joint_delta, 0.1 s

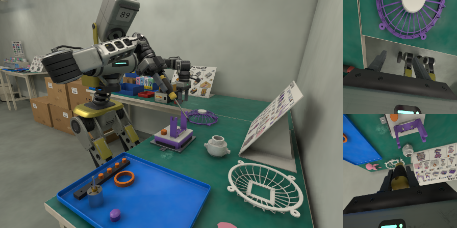R joints 91 40 -72 123 60 -98 -104, 473 -124 250, 66 0 -75, 0 100 0, 33. L joints 81 68 -82 124 -93 91 55, 357 265 98, 0 0 -100, -1 -100 0, 70. Torso joints 324. Base. Camera 819 -695 375, -47 82 -33, 86 50 3

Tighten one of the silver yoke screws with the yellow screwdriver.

R569432514370627462455467 L504501503500505504500500 T497 B500500500
